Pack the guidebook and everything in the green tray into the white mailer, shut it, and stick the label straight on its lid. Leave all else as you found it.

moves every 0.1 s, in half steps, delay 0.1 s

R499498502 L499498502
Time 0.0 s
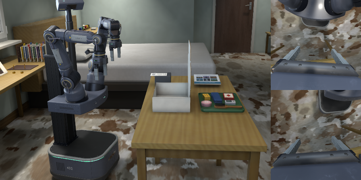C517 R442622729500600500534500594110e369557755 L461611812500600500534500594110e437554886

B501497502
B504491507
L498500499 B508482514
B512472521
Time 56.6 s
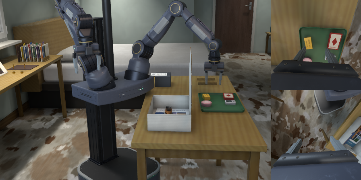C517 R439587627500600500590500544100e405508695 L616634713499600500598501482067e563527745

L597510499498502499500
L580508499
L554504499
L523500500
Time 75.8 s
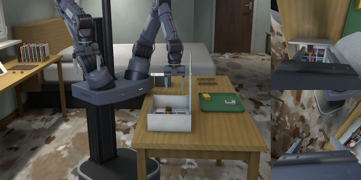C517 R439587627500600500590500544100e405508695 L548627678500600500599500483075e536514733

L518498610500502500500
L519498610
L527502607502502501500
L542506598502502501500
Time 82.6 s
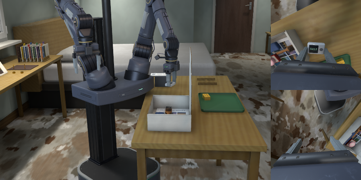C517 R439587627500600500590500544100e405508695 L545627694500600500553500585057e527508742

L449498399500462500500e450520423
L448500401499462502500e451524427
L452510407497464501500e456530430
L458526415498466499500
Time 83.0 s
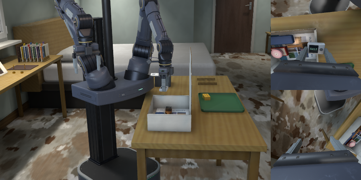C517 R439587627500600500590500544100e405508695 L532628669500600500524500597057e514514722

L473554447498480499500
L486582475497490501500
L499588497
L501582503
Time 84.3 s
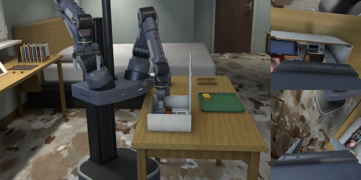C517 R438587627500600500590500544100e405508695 L529654662500600500513500599057e514529702

hold
L499494502
L499466502
L501434503
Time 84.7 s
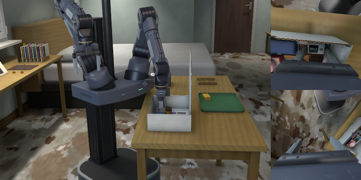C517 R438587627500600500590500544100e405508695 L529653662500600500513500599066e513529702

L500408504
L503398510500498500497
L511410528497488503500
L519436550495476507500
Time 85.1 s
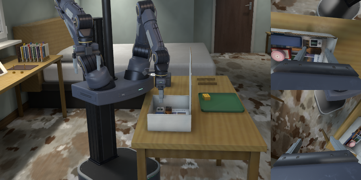C517 R438587627500600500590500544100e405508695 L529633663500600499512501599065e512517717

L527466564493468508497
L530488572492464510500
L529500574492464510497
L529500574492464510500
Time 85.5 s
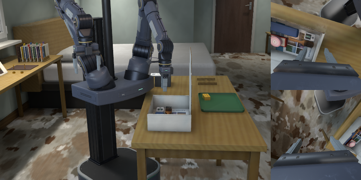C517 R439587627500600500590500544100e405508695 L535627676494600493488506599057e518510730

L529498574492464510497
L531498574492464510500
L532500572492464510497
L532500572492464510500
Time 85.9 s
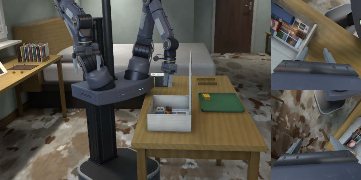C517 R439587627500600500590500544100e405508695 L540627690490598486465510593054e523508740

L533498571492464510500
L535498569492464510500
L541502561493464508500
L549504551493464508500
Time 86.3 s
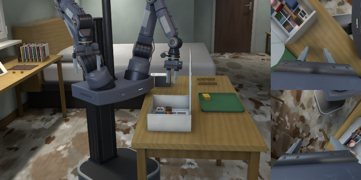C517 R439587627500600500590500544100e405508695 L547627704488596476441512580051e529506755

L556506539492464510500
L566508530492464510500
L573510522492464510500
L578512515492464510500
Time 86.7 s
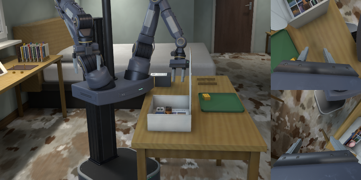C517 R439587627500600500590500544100e405508695 L561629714489594466419511557051e536508760

L577512512492464510500
L577512511492464510500
L581512512493464508500
L581512512493462508500
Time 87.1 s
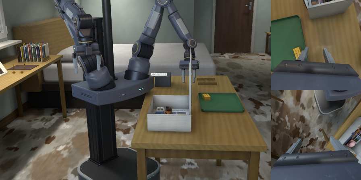C517 R439587627500600500590500544100e405508695 L578631716492591458406507533051e546512756

L579510513490464509500
L577510512490464509500
L568510513493470508500
L550508509496476505500
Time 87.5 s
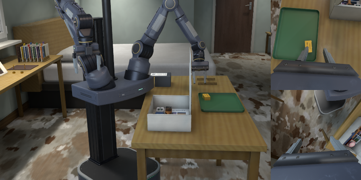C517 R439587627500600500590500544100e405508695 L593634719497588452401502510051e552517753

L528502505497486501500
hold
hold
hold
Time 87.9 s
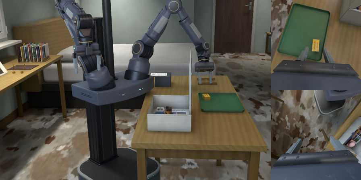C517 R439587627500600500590500544100e405508695 L600635720501587450400500498051e556519752

L497500501
L498504499
L500520489
L500540478500498500500e526526471
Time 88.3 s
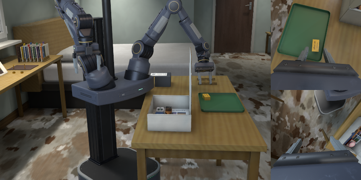C517 R439587627500600500590500544100e405508695 L600636719501587450400500499051e556519752

L501554470
L501556468500498500500
L501548475
L499538480
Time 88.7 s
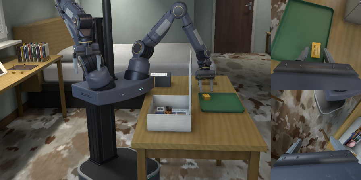C517 R439587627500600500590500544100e405508695 L601648712501587450400500497051e564528745

L500528483
L499524485500498500497
L499516491
L500508496
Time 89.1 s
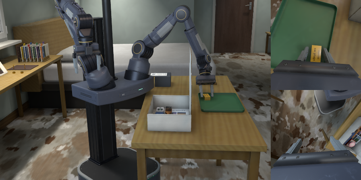C517 R439587627500600500590500544100e405508695 L601654709501587450400500496051e567532743

hold
L497500501498500499497
L497498501
L499498502500500500497
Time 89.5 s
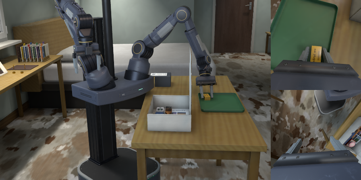C517 R439587627500600500590500544100e405508695 L601654709502586450400500496046e568532743

hold
L497498501500500500497
hold
L500498500500500500497
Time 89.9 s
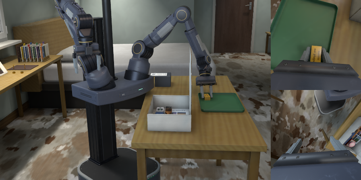C517 R439587627500600500590500544100e405508695 L601654709502587450400500497040e568532743

hold
L499500502500500500497
hold
L497498501500500500497
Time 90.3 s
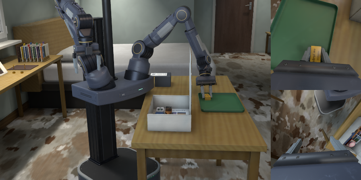C517 R439587627500600500590500544100e405508695 L601654709501587450400500497034e568532743

hold
L500494500
L499470502
L499436502
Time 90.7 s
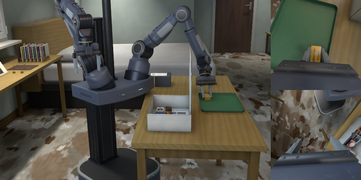C517 R439587627500600500590500544100e405508695 L601653709501587450400499497033e567532743

L497406501
L494392500
L470402501500490500500
L439424502500478500500
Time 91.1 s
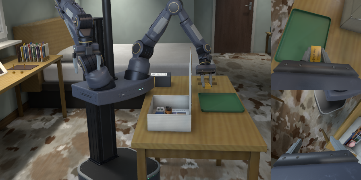C517 R439587627500600500590500544100e405508695 L599631709503587450400500494033e552517749

L412456500500470500500
L397484501500464500500
L395498500500462500500
L396500496500462500500
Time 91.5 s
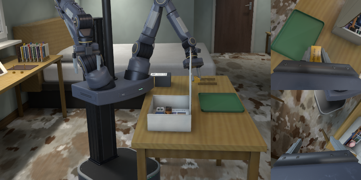C517 R439587627500600500590500544100e405508695 L578626709516586452405500469033e537508761

L423500488500470500500
L451502477502476501500
L467502468502478501500e518506503
L474502456500478500500e526510489
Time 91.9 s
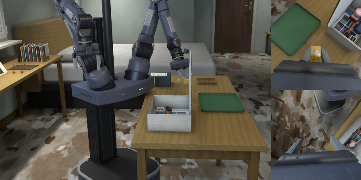C517 R439587627500600500590500544100e405508695 L567626705524587456412500453033e534507766

L480500430497470501500
L483498401498466499500
L484498391500462500500
L486498392500462500500
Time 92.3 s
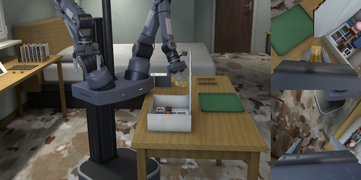C517 R439587627500600500590500544100e405508695 L562626686535587464428500431033e538510750

L485498394498464499500
L484498391498462499500
L484498393498462499500
L485498394500462500500
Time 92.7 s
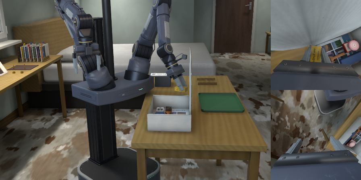C517 R439587627500600500590500544100e405508695 L559626663543587475450500414033e536516728

L485498394500462500500
L484500393498462499500
L484506397498464499500
L485524411498468499500
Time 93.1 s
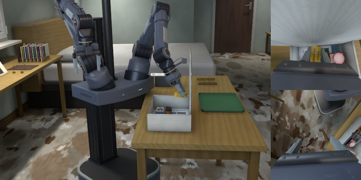C517 R439587627500600500590500544100e405508695 L556627643548587487473501404033e533524713

L494556444498480499500
L499582476498492499500
L502590494
L502582501498500499500
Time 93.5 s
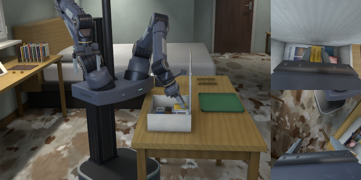C517 R439587627500600500590500544100e405508695 L555643632550587493485501401033e529541696

L501562503
L499540502
L502516501
L501504503
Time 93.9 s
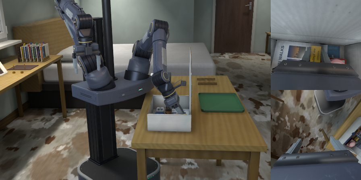C517 R438587627500600500590500544100e405508695 L555652632550586493485500401033e529547693

hold
hold
L499498502500500500509
hold
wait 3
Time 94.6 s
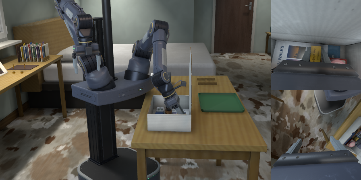C517 R438587627500600500590500544100e405508695 L555652632550586493485500401042e529547692

hold
L501488503
L499458502
L499426502e498456527
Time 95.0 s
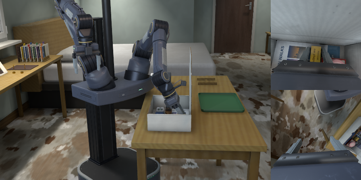C517 R439587627500600500590500544100e405508695 L555649632550586493485500401042e529545694

L498400506
L495392513499502497500
L487392527498506493500
L479400543500510489500
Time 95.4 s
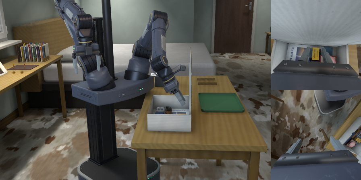C517 R439587627500600500590500544100e405508695 L553627634552585491483500401042e528531703

L471408558499514485500
L467414569497518480500
L467420573498518478500
L471418570500518478500
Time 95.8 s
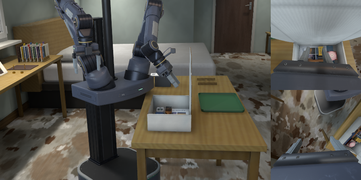C517 R438587627500600500590500544100e405508695 L547609647561577483471501404042e522517720

L480410569498520478500
L494404566498520478500
L514402559498520478500
L528400549498520478500
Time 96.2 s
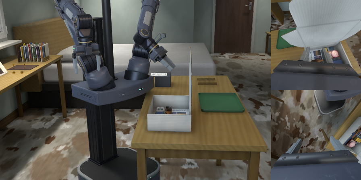C517 R438587627500600500590500544100e405508695 L545589661569567472458506410042e521507741

L544400541498520478500
L556400532498520478500
L563404526498518478500
L564408523497518480500
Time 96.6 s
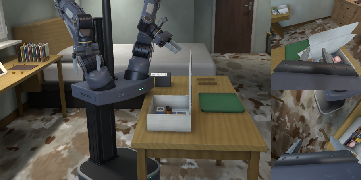C517 R439587627500600500590500544100e405508695 L554571667573556461447511416042e524505757

L567406522497518480500
L565406521497518480500
L565408521497518480500
L567406522497518480500
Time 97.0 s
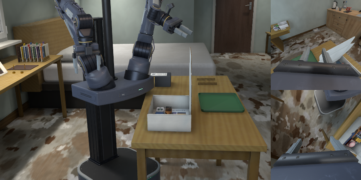C517 R439587627500600500590500544100e405508695 L568551671575544450438518424042e528506775

L566404523497518480500
L564406523497518480500
L562408522497518480500
L559410520496516481500
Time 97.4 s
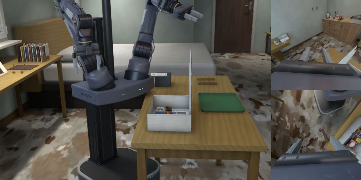C517 R439587627500600500590500544100e405508695 L582531676573532440432527432042e528509787

L551424518498514484500
L537444514499512487500
L521470508
L505490504
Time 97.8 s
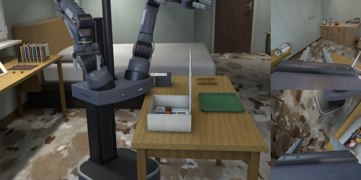C517 R439587627500600500590500544100e405508695 L592517679570524432429533438042e527511793

hold
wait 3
L498502499
hold
L497500501
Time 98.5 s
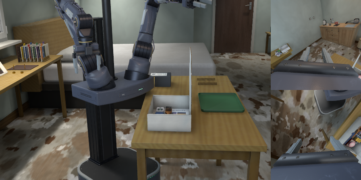C517 R439587627500600500590500544100e405508695 L592517679570524432429533438042e527511793

hold
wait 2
B500498504
B500493512
B500486523
